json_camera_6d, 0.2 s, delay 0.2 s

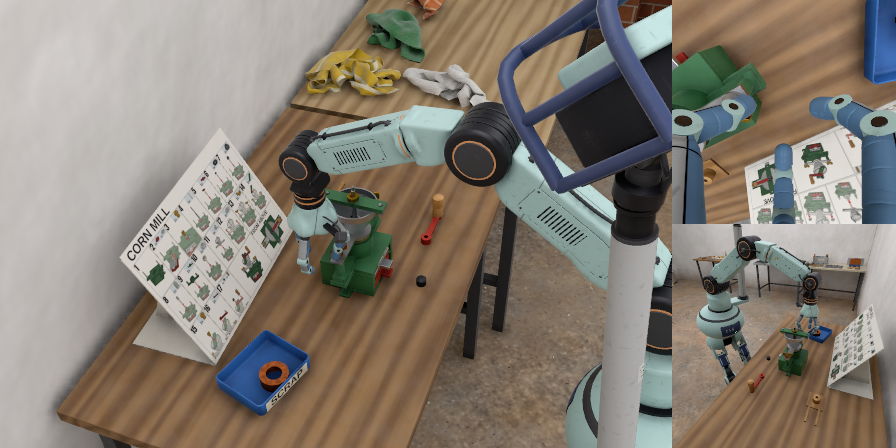R -38 64 1593, 7 73 68, -99 15 -6, 52, tips 0 -36 147, 28 17 146, -29 16 146. Base. Camera 2075, -6 -74 -67
{"arm": {"position": [-0.038, 0.064, 1.593], "rotation": [0.145, 0.663, -0.734, -0.987, 0.148, -0.061], "gripper": 0.052, "thumb": [0.000, -0.036, 0.147], "index": [0.028, 0.017, 0.146], "middle": [-0.029, 0.016, 0.146]}, "base": [0.000, 0.000, 0.000]}

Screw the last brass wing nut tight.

{"arm": {"position": [-0.029, 0.042, 1.619], "rotation": [0.145, 0.664, -0.734, -0.987, 0.146, -0.063], "gripper": 0.049, "thumb": [0.000, -0.032, 0.146], "index": [0.029, 0.017, 0.146], "middle": [-0.029, 0.016, 0.146]}, "base": [0.000, 0.000, 0.000]}
